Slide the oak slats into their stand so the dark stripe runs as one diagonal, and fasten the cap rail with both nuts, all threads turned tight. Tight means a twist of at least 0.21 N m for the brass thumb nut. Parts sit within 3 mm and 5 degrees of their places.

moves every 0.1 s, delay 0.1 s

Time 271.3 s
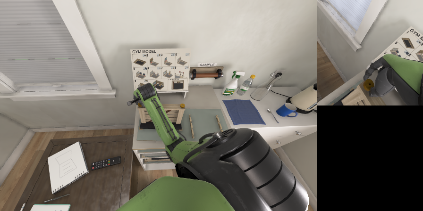C551 R472643365499600501457499590005t501533624i528560625m507545575r490541568e521633293 E467552

Rt509500499i493499499
Rt511501499i493499499
Rt511502499i493497499
Rt510504499i494496498
hold
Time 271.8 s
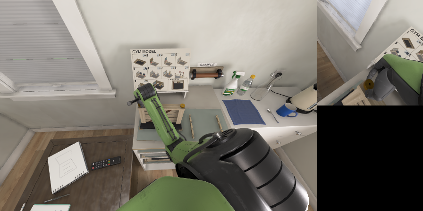C551 R472643365499600501457499590013t512527625i517566626m507545575r490541568e521633293 E467552

Rt503498500i497502500
Rt501495500i499505500
Rt500496500i501505500
Rt494498500i507502500
R500500500t487503500i512497500
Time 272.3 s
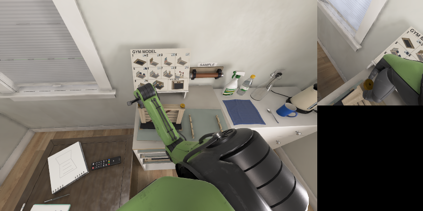C551 R472643365499600501457499590020t513523625i517571625m507545575r490541568e521633293 E467552

Rt484507500i515493500
Rt488509500i511492500
Rt496508499i504493499
Rt503508499i498493499
Rt506507500i495493499
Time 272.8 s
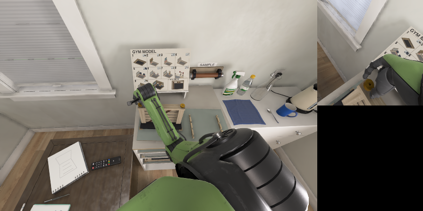C551 R472643365499600501457499590004t498534624i531560625m507545575r490541568e521633293 E467552

Rt505503500
Rt505502500i497497499
Rt506501500i496498499
Rt508501500i495499499
Rt509500500i494500499
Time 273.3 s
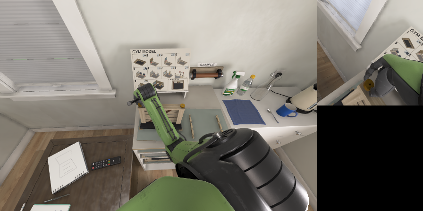C551 R472643365499600501457499590006t501532624i527561625m507545575r490541568e521633293 E467552

Rt510501499i493499498
Rt511502499i493498499
Rt510503499i493497499
Rt509504499i495496499
Rt505499500i497501500
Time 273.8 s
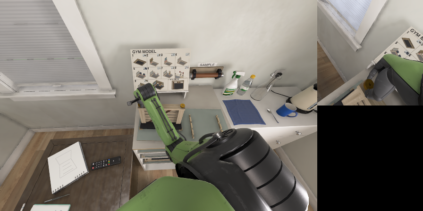C551 R472643365499600501457499590013t512527624i516566625m507545575r490541568e521633293 E467552

Rt503496500i499504500
Rt501495500i500505500
Rt496497500i504503500
Rt489501500i510499500
Rt484505500i514494500
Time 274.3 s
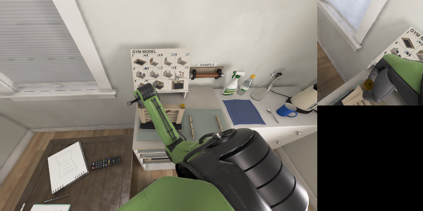C551 R472643365499600501457499590019t511523625i520570625m507545575r490541568e521633293 E467552

Rt485508500i513492500
Rt493508499i507492499
Rt500508499i500493499
Rt505508500i496493499
Rt506505500i496495499
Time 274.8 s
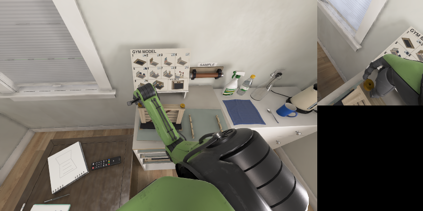C551 R472643365499600501457499590003t499534624i530559625m507545575r490541568e521633293 E467552

Ri497497499
Rt506502500i497498499
Rt507501500i495499499
Rt509500500i494500499
Rt510500499i493499499
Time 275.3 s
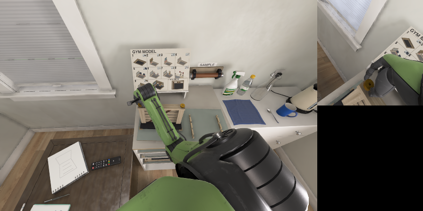C551 R472643365499600501457499590007t503532624i526562625m507545575r490541568e521633293 E467552

Rt510501499i493498499
Rt510503499i493497499
Rt509504499i494497499
Rt506499500i496501500
Rt503497500i498503500
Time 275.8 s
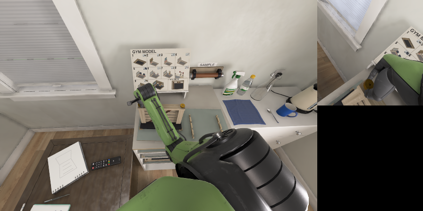C551 R472643365499600501457499590013t513527624i515566625m507545575r490541568e521633293 E467552

Rt502495500i500505500
Rt498496500i502504500
Rt492499500i508501500
Rt486504500i513496500
Rt485508500i515493500
